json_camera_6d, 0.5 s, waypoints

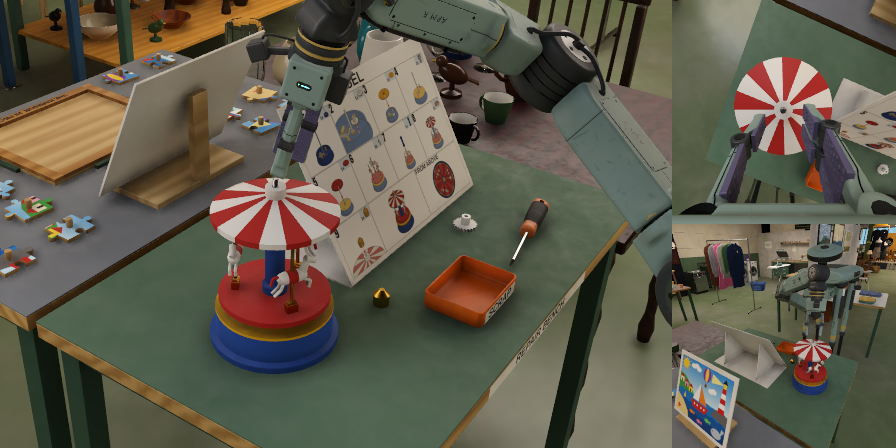R -64 -90 1178, -29 79 55, 21 -51 84, 45. Base. Camera 835, 4 -85 -52
{"arm": {"position": [-0.064, -0.090, 1.178], "rotation": [-0.934, -0.356, 0.019, 0.210, -0.506, 0.837], "gripper": 0.045}, "base": [0.000, 0.000, 0.000]}

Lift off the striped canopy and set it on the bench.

{"arm": {"position": [-0.078, -0.056, 1.200], "rotation": [-0.933, -0.360, 0.018, 0.211, -0.506, 0.837], "gripper": 0.045}, "base": [0.000, 0.000, 0.000]}
